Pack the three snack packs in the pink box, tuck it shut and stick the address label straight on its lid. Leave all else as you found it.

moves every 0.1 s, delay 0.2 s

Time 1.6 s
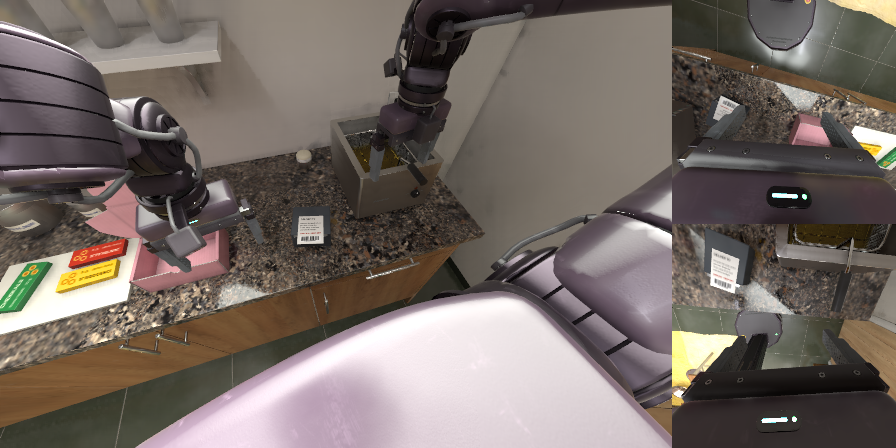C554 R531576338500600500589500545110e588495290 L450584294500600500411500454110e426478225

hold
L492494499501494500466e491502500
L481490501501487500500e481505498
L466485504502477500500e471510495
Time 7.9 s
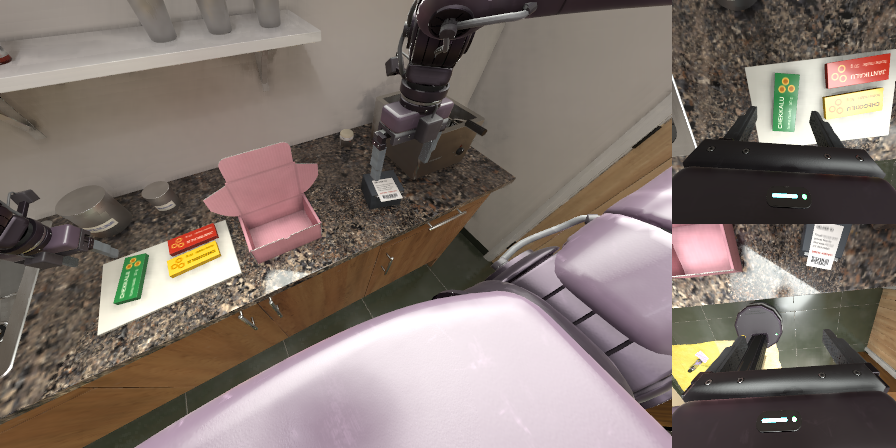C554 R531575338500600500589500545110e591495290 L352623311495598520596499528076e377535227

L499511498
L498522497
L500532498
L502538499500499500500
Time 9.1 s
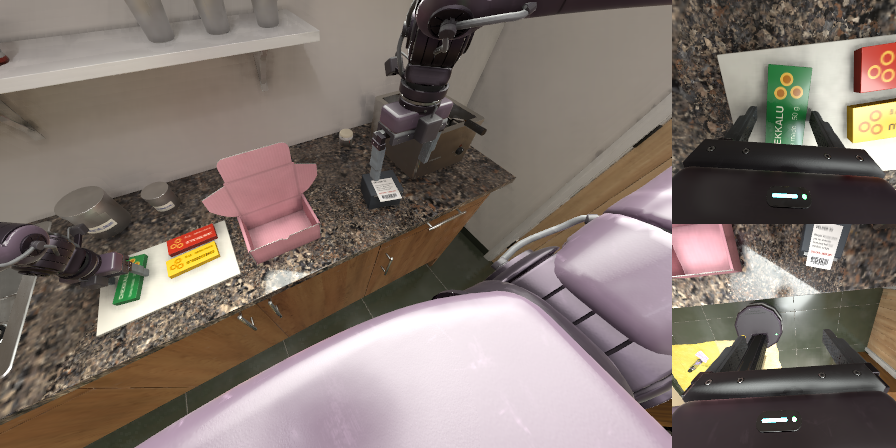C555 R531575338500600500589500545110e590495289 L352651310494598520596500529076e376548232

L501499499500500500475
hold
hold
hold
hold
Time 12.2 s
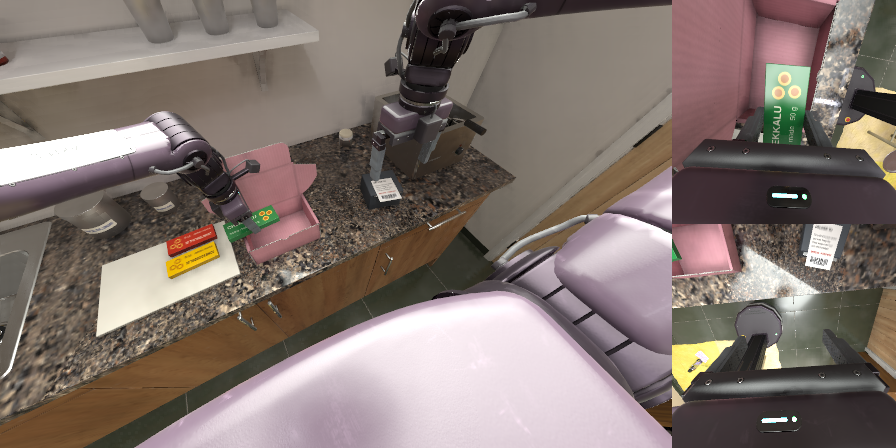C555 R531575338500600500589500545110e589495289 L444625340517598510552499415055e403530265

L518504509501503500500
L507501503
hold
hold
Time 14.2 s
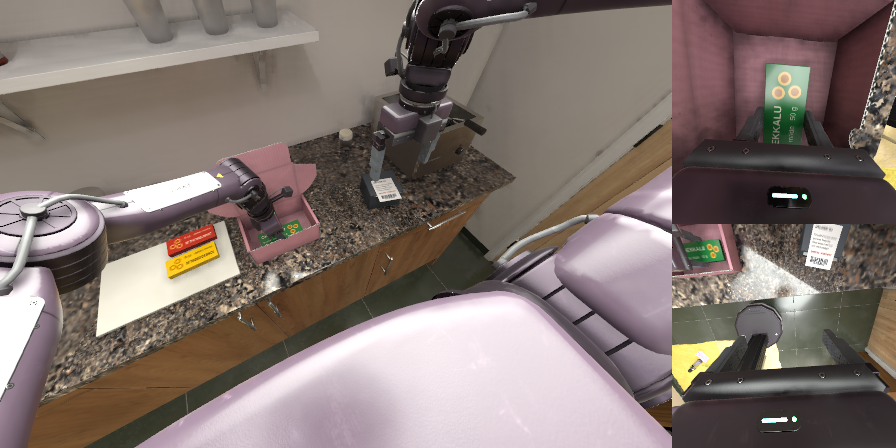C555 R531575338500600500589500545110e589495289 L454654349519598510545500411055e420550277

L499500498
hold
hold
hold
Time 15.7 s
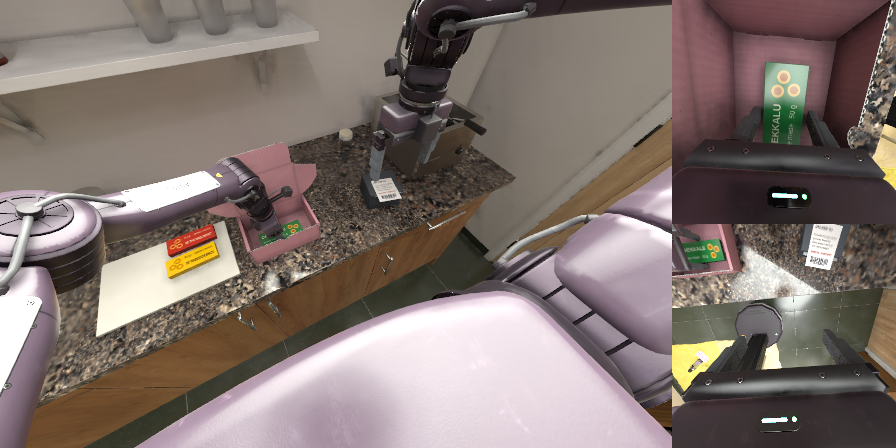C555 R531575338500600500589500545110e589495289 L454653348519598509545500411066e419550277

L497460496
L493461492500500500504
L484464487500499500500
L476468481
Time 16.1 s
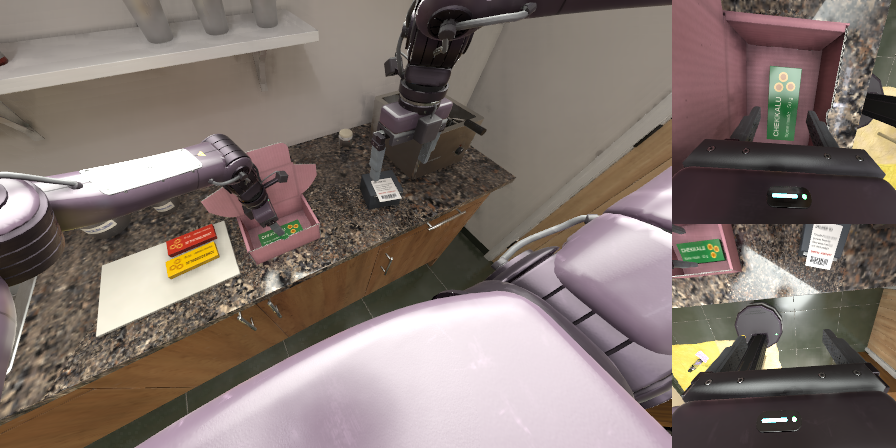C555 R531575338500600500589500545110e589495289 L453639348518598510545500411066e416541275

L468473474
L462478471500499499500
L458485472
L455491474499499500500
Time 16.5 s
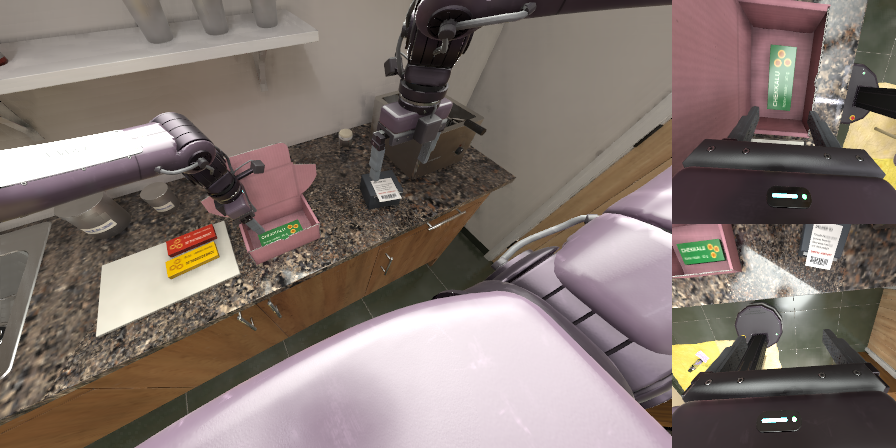C555 R531575338500600500589500545110e589495289 L441624339518598510547501411070e404531266

L452499479e481495478
L450507484500499500500e484499481
L449512488500498500500
L448515489
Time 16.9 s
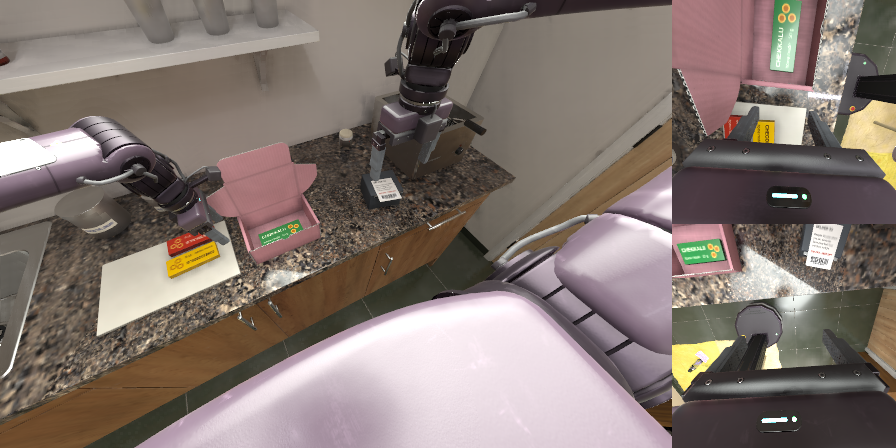C555 R531575338500600500589500545110e589495289 L421621329518598511548500412070e392527254

L449516490500499500500e489515491
L453515490500499500500e491517494
L465510492e495512497
L479506495500499501500
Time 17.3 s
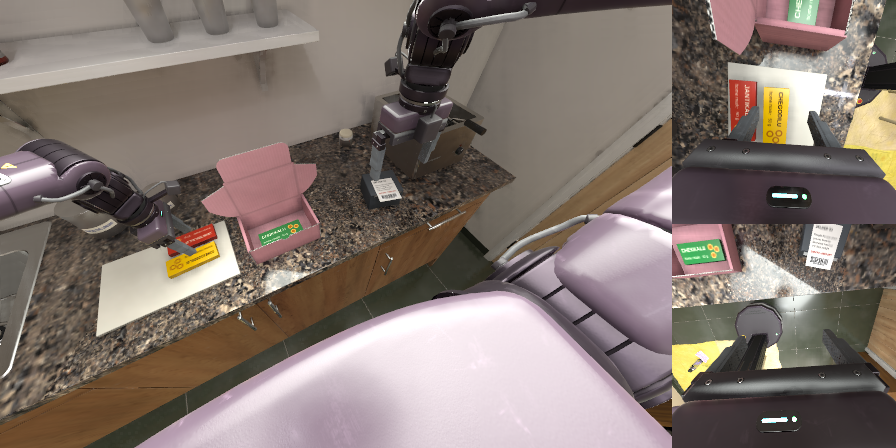C555 R531575338500600500589500545110e589495289 L401627326519598511550500413070e386530247

L491502497
hold
hold
hold
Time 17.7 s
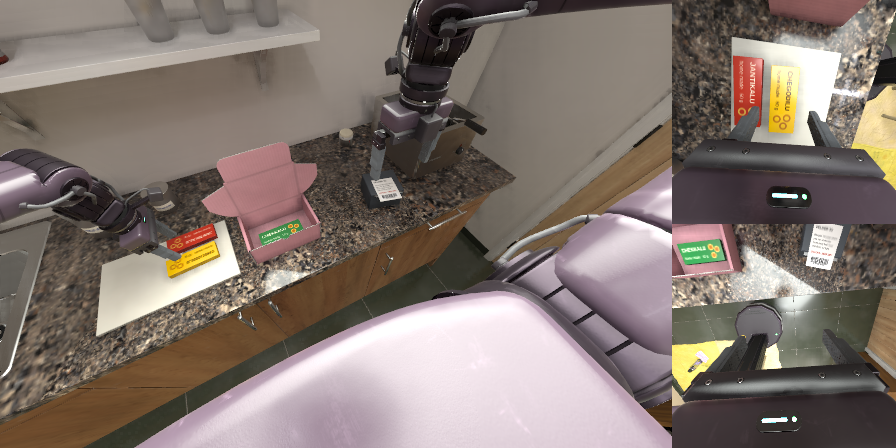C555 R531575338500600500589500545110e589495289 L390630323518598511551500414070e384533245

L500500499
hold
L501503499
L502508499
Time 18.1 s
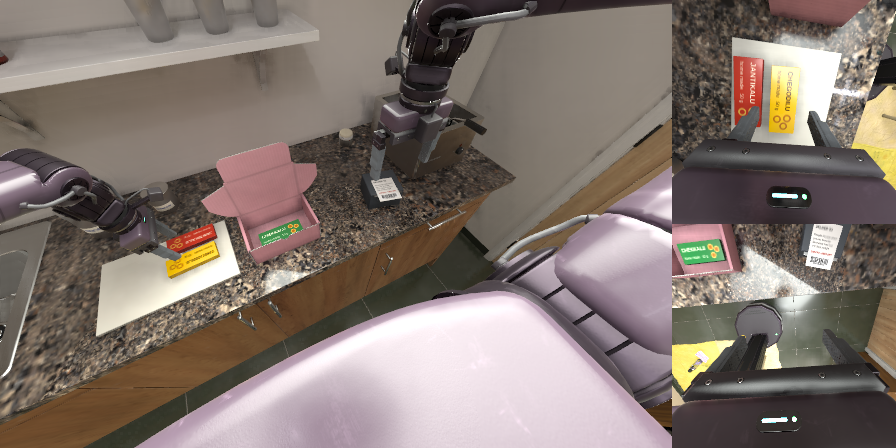C555 R531575338500600500589500545110e589495289 L390630324518598511551500414070e384533245

L502517499
L503528500
L503534500e501526509
L503534500
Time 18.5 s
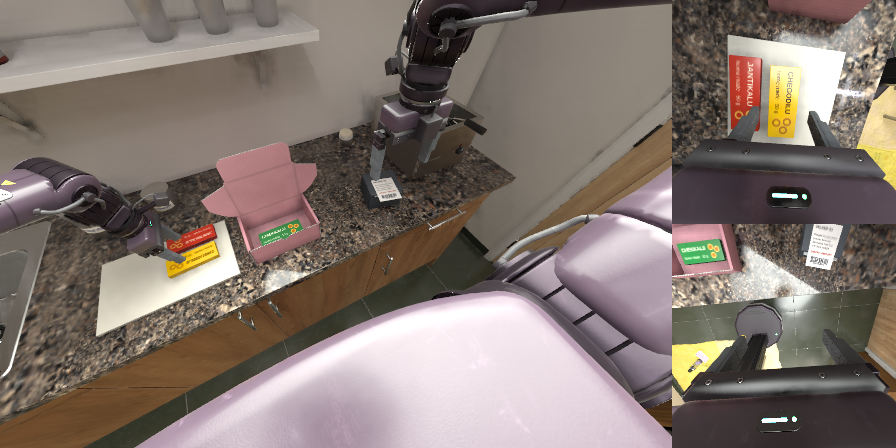C555 R531575338500600500589500545110e589495289 L391634324518598511551500414070e384535246

L502527499500499500500
L501517499
L500508498
hold
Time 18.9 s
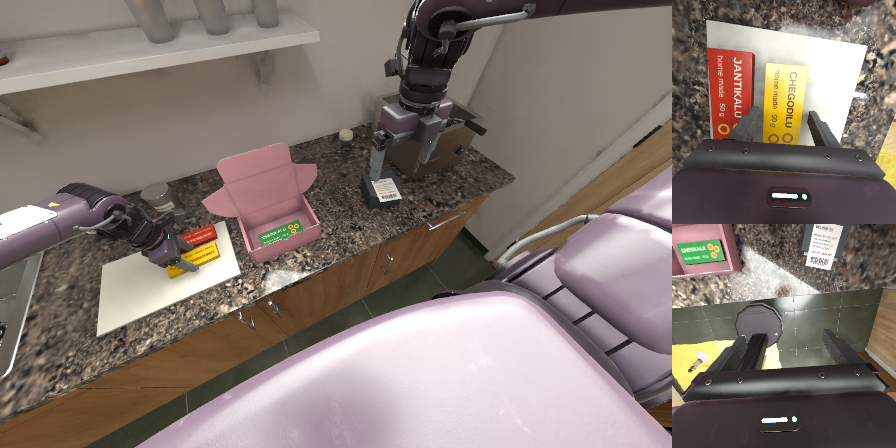C555 R531575338500600500589500545110e589495289 L392649324518598510551500414070e385545249

L500500498
hold
L501500499500500500481
hold
hold
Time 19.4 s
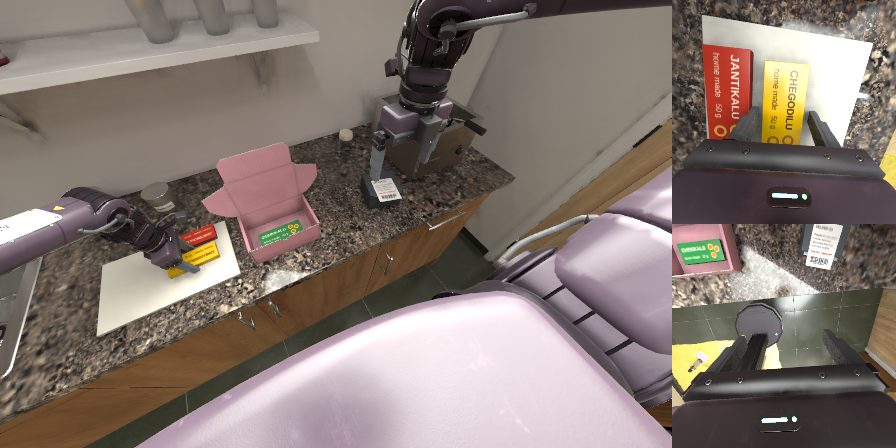C555 R531575338500600500589500545110e589495289 L392652324518598511551500414070e385547250

hold
hold
hold
hold
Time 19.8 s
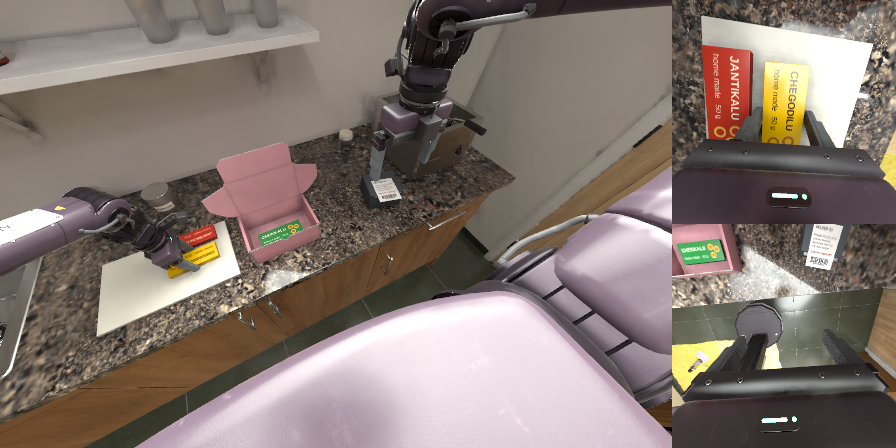C555 R531575338500600500589500545110e589495289 L392652324518598511551500414059e385547250

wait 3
L500492499
L500485498
L502475497
L507467495
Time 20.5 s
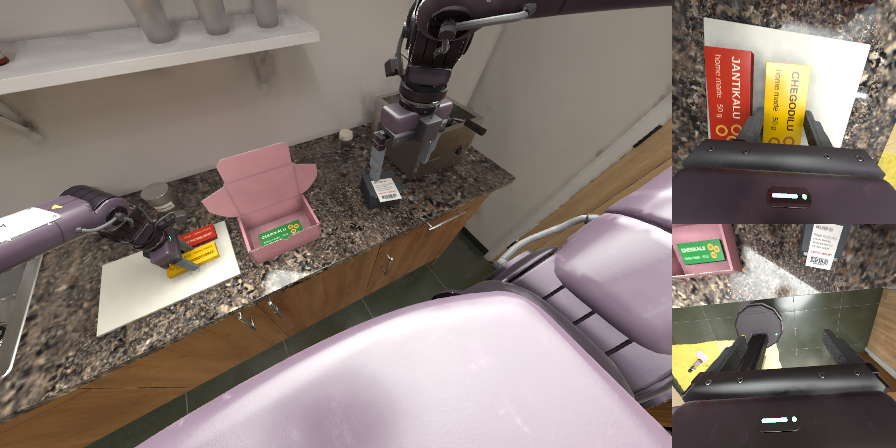C555 R531575338500600500589500545110e589495289 L392650324518598511551500414055e385546249

L518467488
L528472481500501500500
L536477479
L540480481500501499500
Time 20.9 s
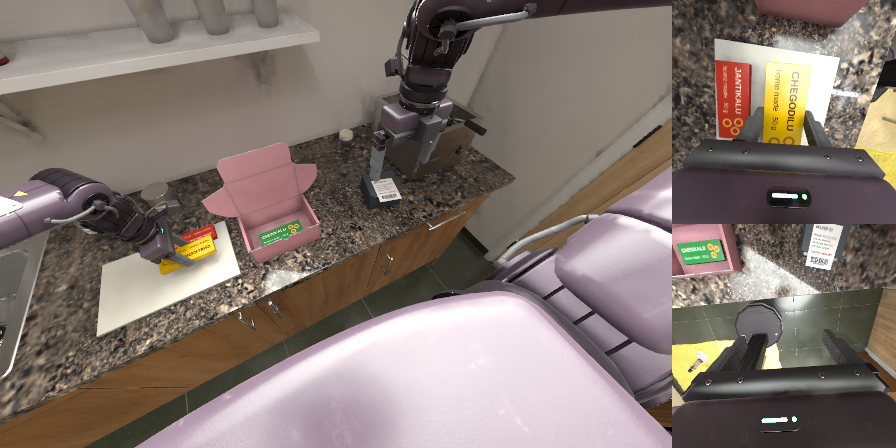C555 R531575338500600500589500545110e589495289 L398637321518598511551500414055e382539244

L541485490499502499500
L540488503
L541493516500501500500
L540497525500501500500
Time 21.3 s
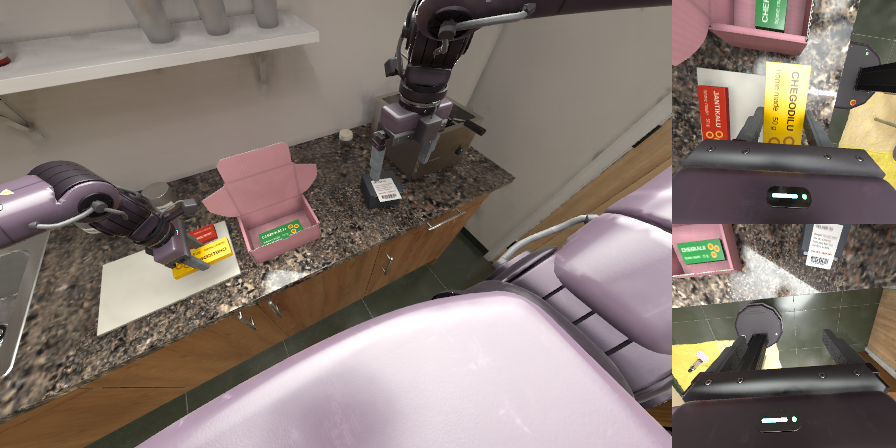C554 R531575338500600500589500545110e589495290 L415629316518598510549500413055e381535240

L540498531500501500500
L540498533500502500500
L540499533
L539499533501501500500
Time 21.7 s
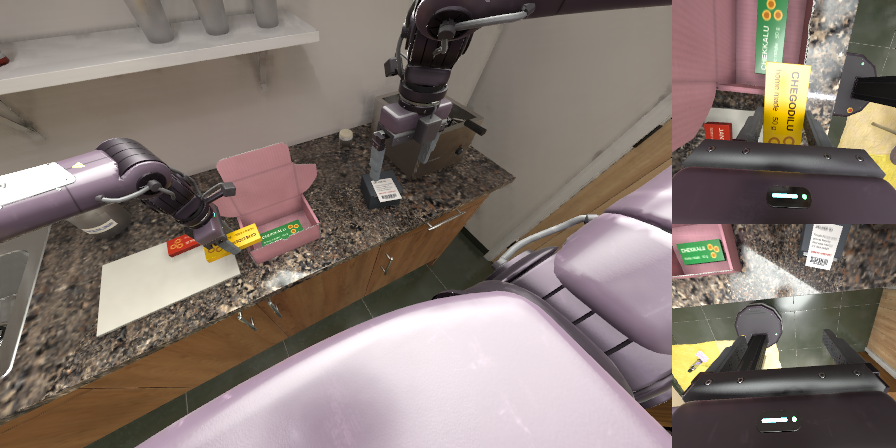C555 R531575338500600500589500545110e589495289 L432628327518598509548499412055e389535253

L537498531
L533498528501501500500
L523499520
L513499512
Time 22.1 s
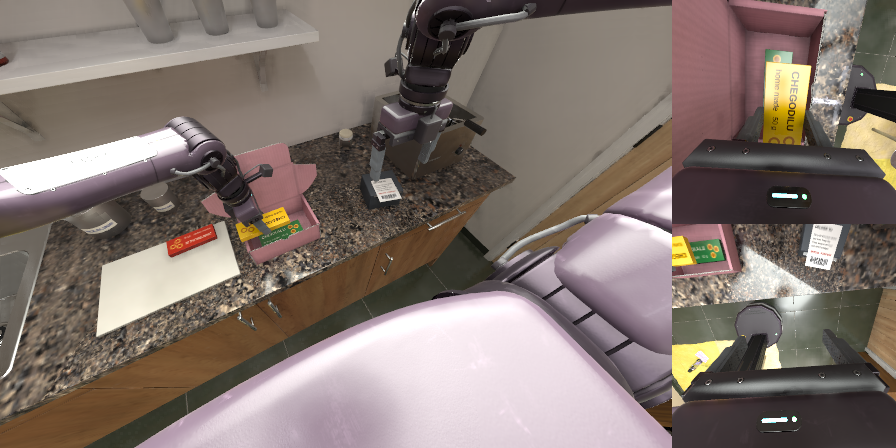C555 R531575338500600500589500545110e589495289 L449628342518598509546499411055e405537268

L505499504
L501499499
hold
hold
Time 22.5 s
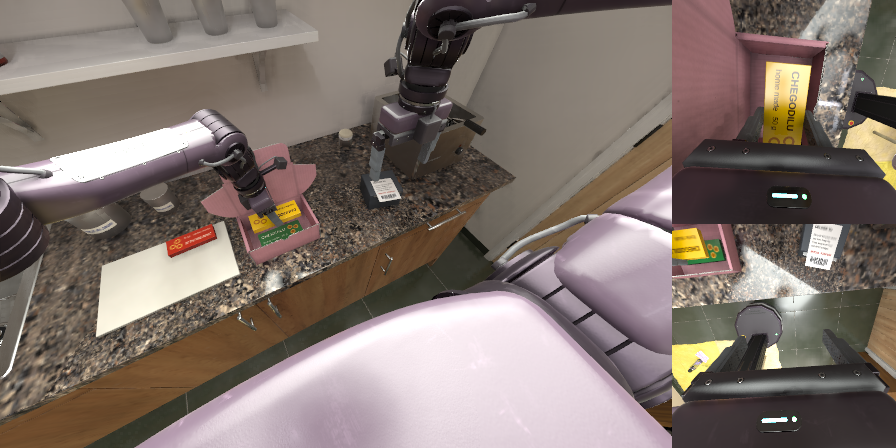C555 R531575338500600500589500545110e589495289 L455628347518598509546500411055e414538273

L499506499
L499514499
L499526500
L499535501
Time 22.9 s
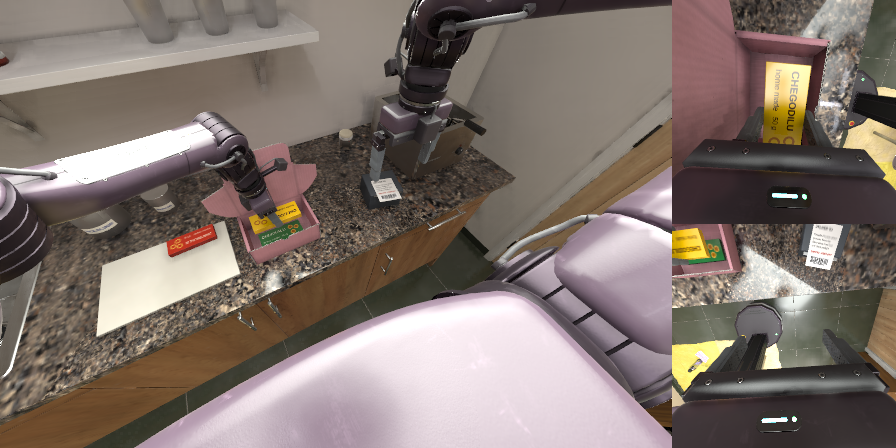C555 R531575338500600500589500545110e589495289 L455630348518598509546500411055e414539274

L498536500
L499531500
L499522499
L499512498501500500511
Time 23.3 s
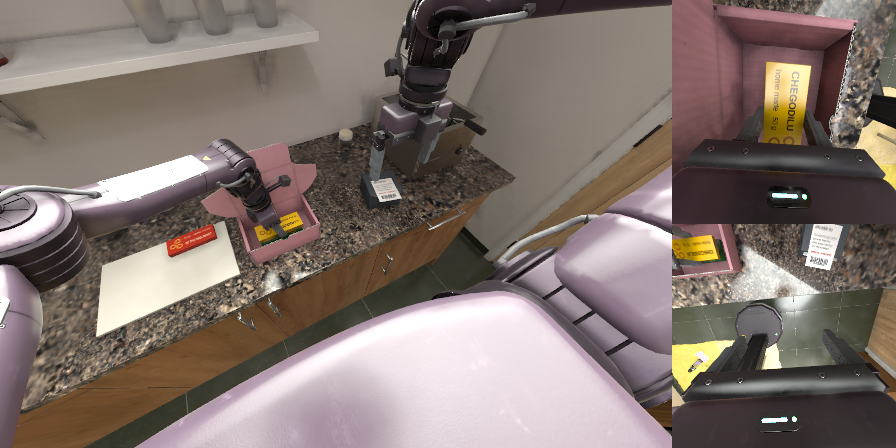C555 R531575338500600500589500545110e589495289 L454645348518598509546500411055e417547276

L500505498
hold
hold
hold
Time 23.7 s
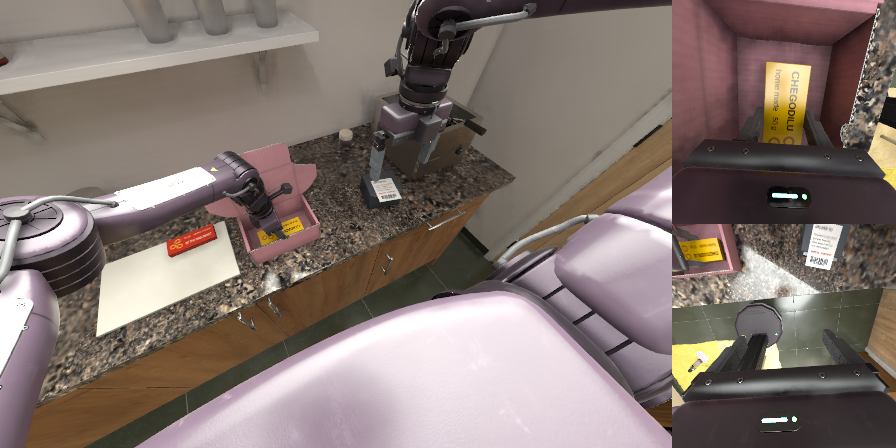C555 R531575338500600500589500545110e589495289 L454650348519598510546500411062e418551276

hold
L499493498
L499485498
L499474498
L498465497500500500510
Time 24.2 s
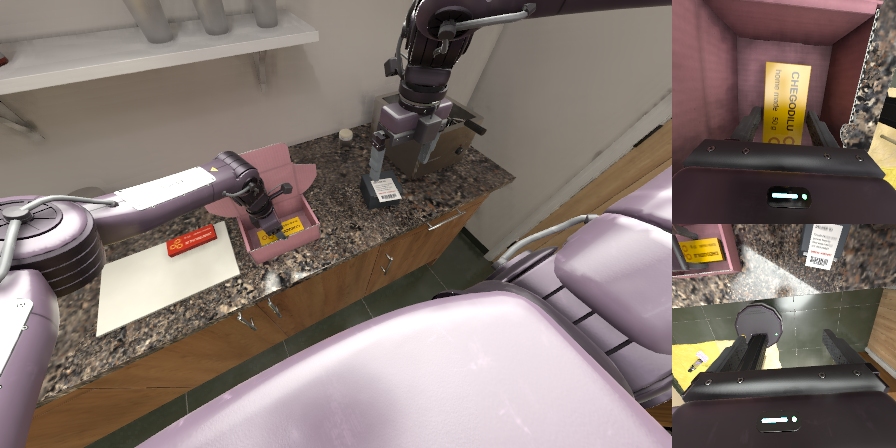C555 R531575338500600500589500545110e589495289 L454649348518598510546500411066e418551276

L493463494
L487466489
L476472483
L466479477
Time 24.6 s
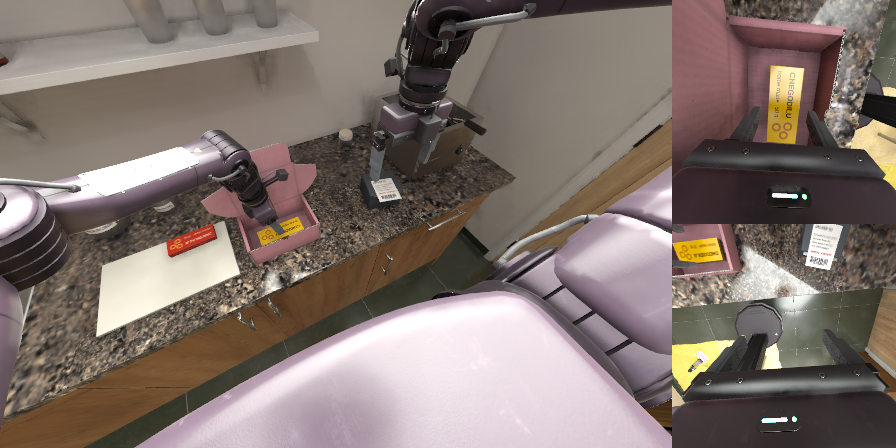C555 R531575338500600500589500545110e589495289 L453636348518598510546501411066e413542274

L459484472499499499500
L455486469e468486471
L454487469500499500500
L454487470
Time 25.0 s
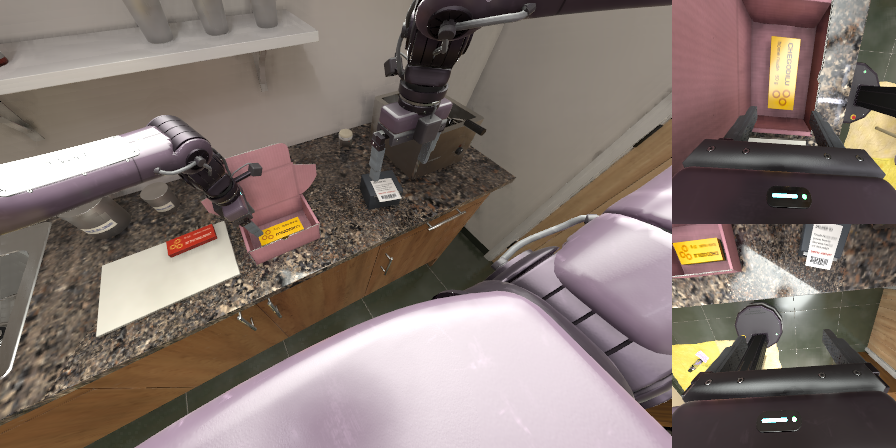C555 R531575338500600500589500545110e589495289 L439626339519598510546500411076e400535264

L456490475
L456494482499499500500
L457500493
L458505504500499500500
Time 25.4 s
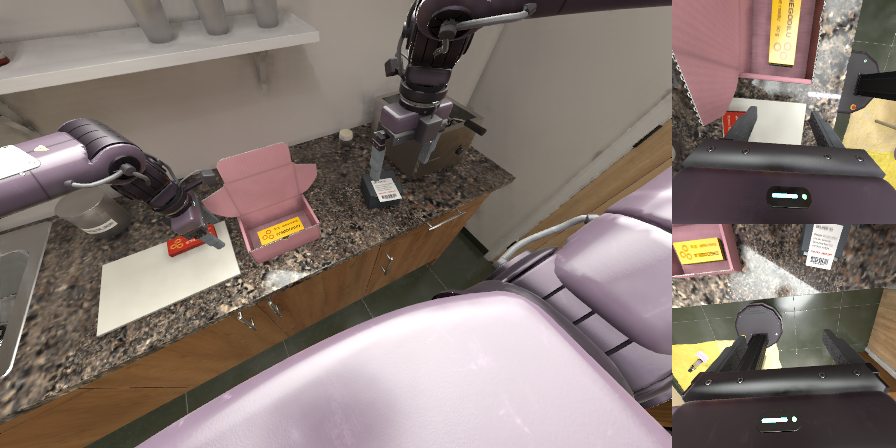C555 R531575338500600500589500545110e589495289 L419621327519598511547501412076e387531250

L460511515
L461514524
L463516529500499501500
L467517529
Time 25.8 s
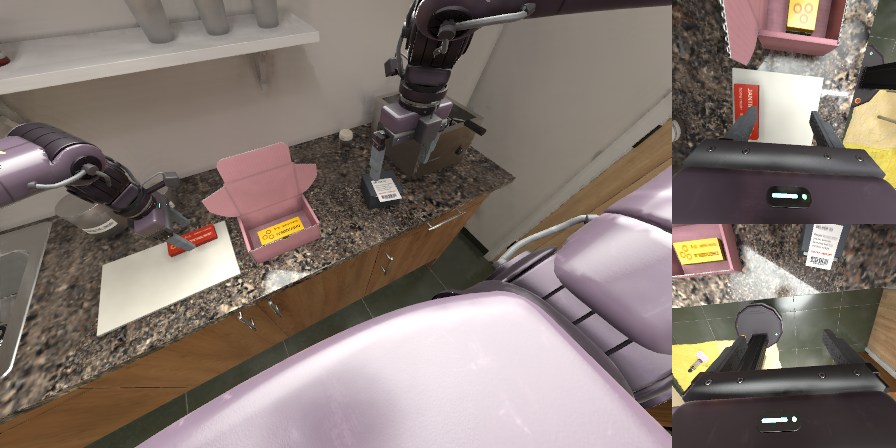C555 R531575338500600500589500545110e589495290 L400623328519598510549500413076e386532249

L476512522500499500500
L486506513
L494502505
L499500499501500501500
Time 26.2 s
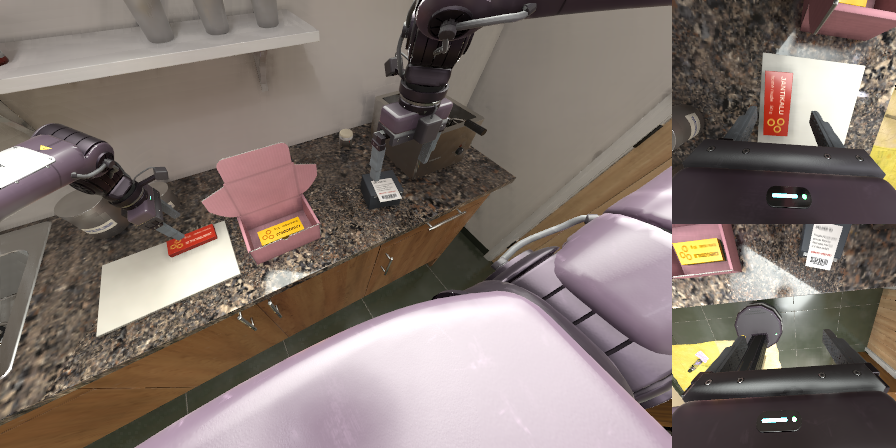C555 R531575338500600500589500545110e589495289 L386630340519598510549499413076e397540262

hold
hold
hold
hold
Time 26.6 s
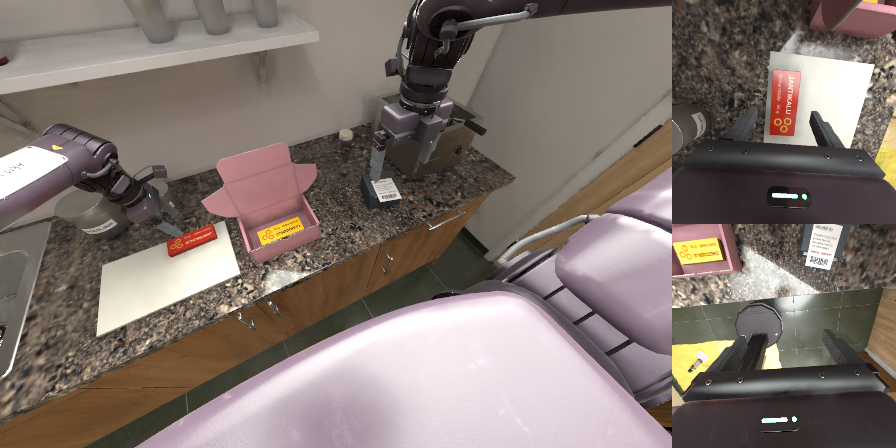C555 R531575338500600500589500545110e589495289 L384630342518598510550500413076e399541264

L501500498
L502500498
hold
L501500497
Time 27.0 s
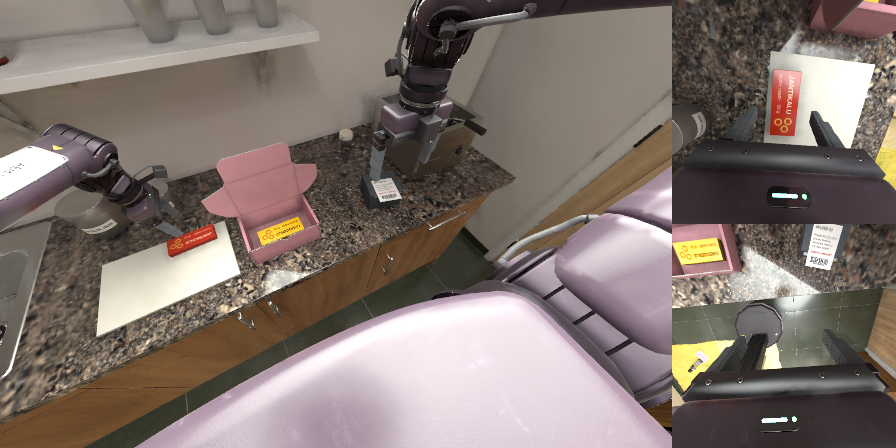C555 R531575338500600500589500545110e589495289 L384631342518598510550500413076e399541264

L500500497
hold
L500502498
L500508497
L500518497
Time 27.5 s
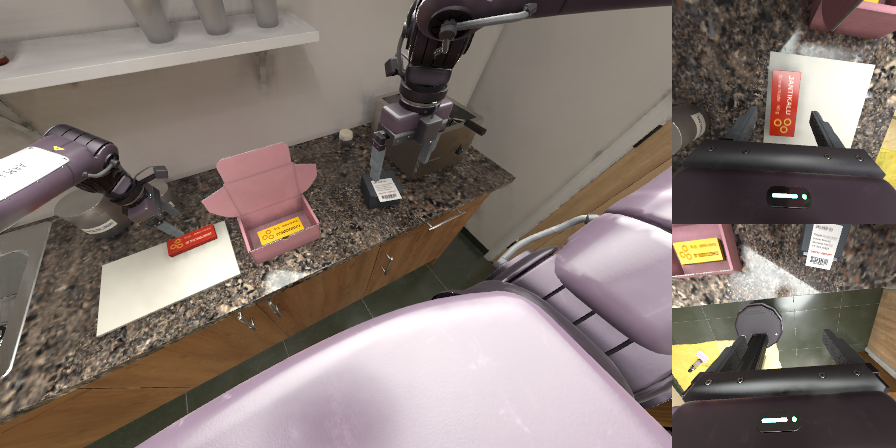C555 R531575338500600500589500545110e589495289 L384631342518598510550500413076e399541264

L500529497
L501534497
L501533497
L500526497
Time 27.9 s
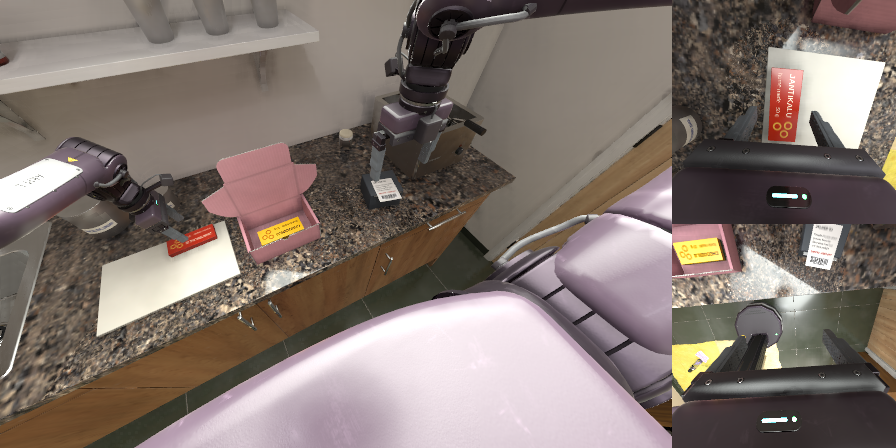C555 R531575338500600500589500545110e589495289 L384639342518598510550500413076e400547266

L500516497
L501508498
hold
hold
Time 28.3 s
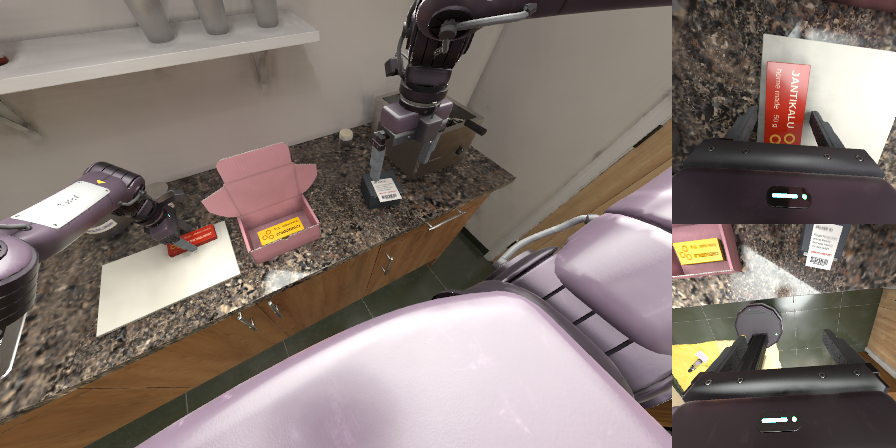C555 R531575338500600500589500545110e589495289 L384651341518598510550500413076e402554267

L500499497500499500475
hold
hold
hold
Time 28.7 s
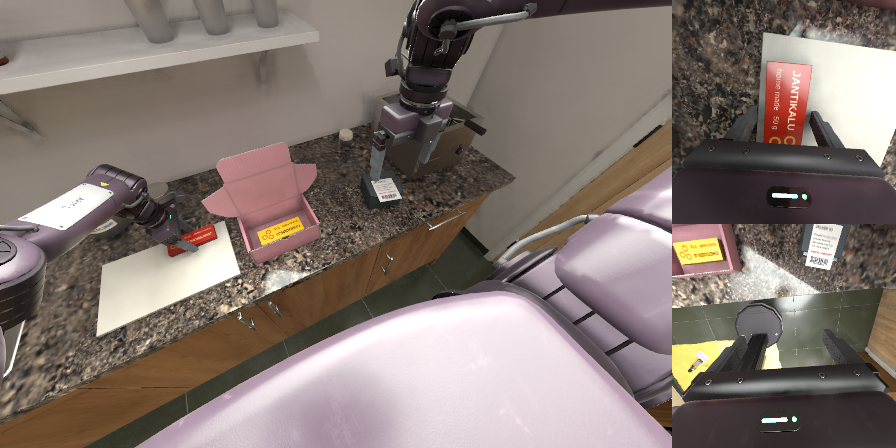C555 R531575338500600500589500545110e589495289 L384652342518598510550500414076e403555267

hold
hold
hold
hold
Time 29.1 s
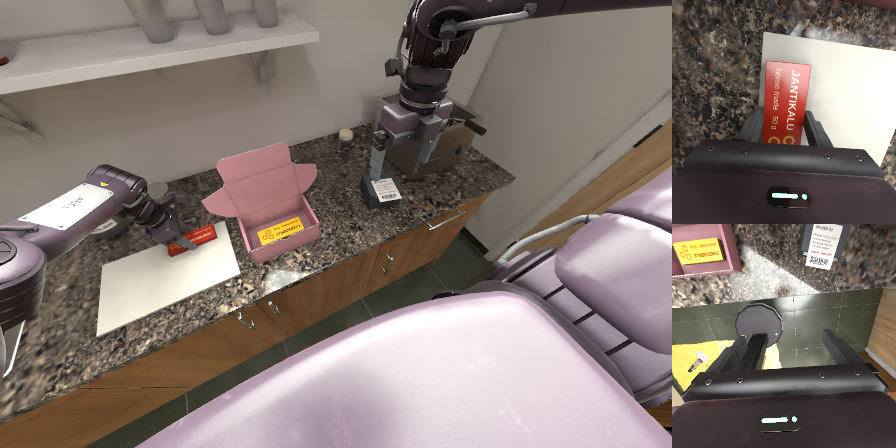C555 R531575338500600500589500545110e589495289 L384652342518598510550500414056e403555267

hold
hold
hold
L501498497
hold
L500498497
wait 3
L500491497
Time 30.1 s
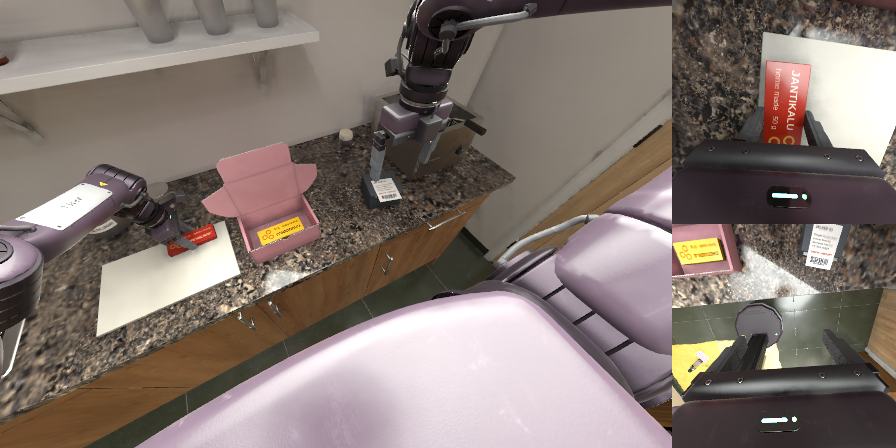C555 R531575338500600500589500545110e589495289 L384652341518598510550500414055e403555267

L501482496
L504471494
L509465489
L517465478e477477476
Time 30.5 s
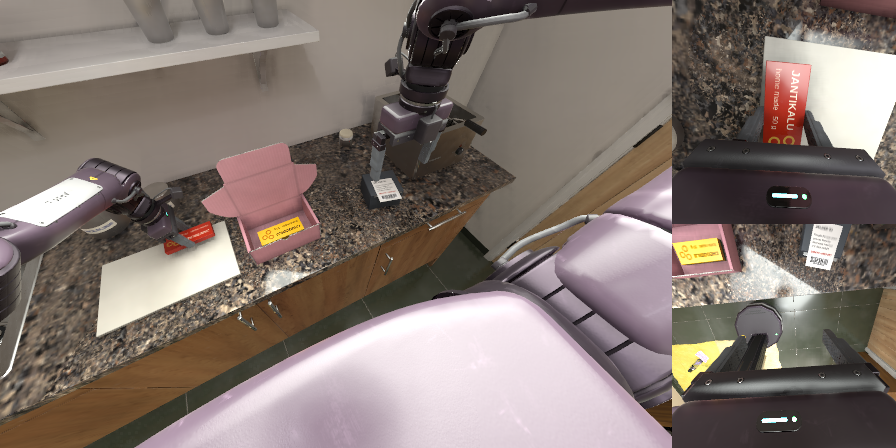C555 R531575338500600500589500545110e589495289 L384646341518598510550500414055e401552266

L527468469500501499500
L532470464
L534471462
L535473464499501500500
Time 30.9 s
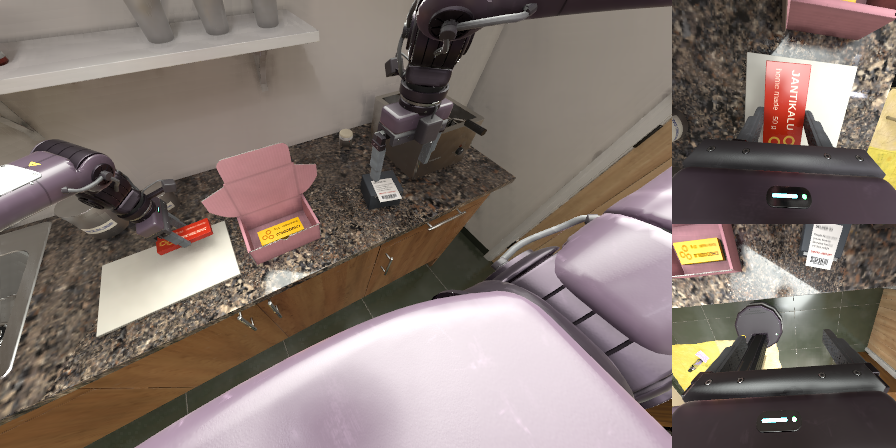C555 R531575338500600500589500545110e590495289 L393632332518598511550501413055e389540254

L536477469
L538482480499501499500
L538488490499501499500
L539495503
